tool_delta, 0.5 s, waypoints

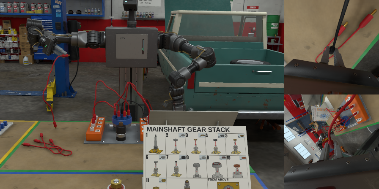R -451 231 1705, 84 51 -16, -43 82 37, 15. L 248 637 1699, 17 99 0, 1 0 100, 15. Base. Camera 697, 1 26 96, 100 -2 0

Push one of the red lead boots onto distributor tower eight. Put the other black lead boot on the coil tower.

R543580595501503458485 L502463348507514492485 B500500500
